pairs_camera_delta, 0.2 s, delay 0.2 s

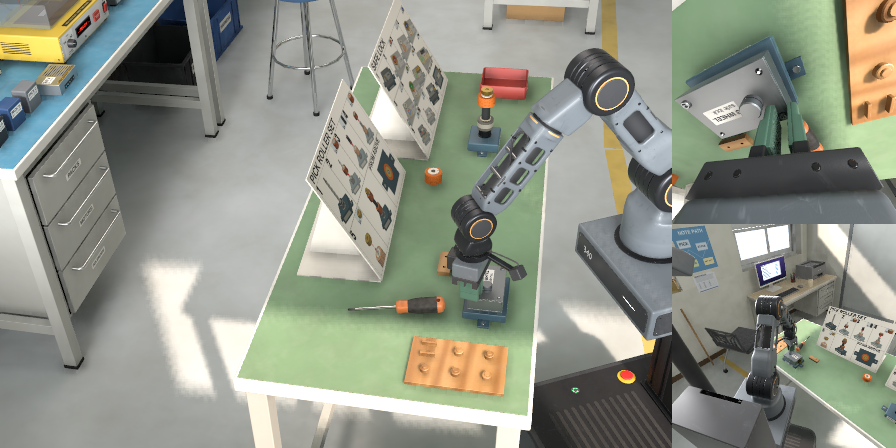R 277 136 1845, 7 78 62, -42 58 -70, 12. Base. Camera 2142, -5 -79 -61

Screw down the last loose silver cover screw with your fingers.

position x=+2 y=+0 z=-1 rotation rx=-1.9 ry=-22.6 rz=-17.9 grip=-12 | base forward=+0 left=+0 turn_left=+0.0
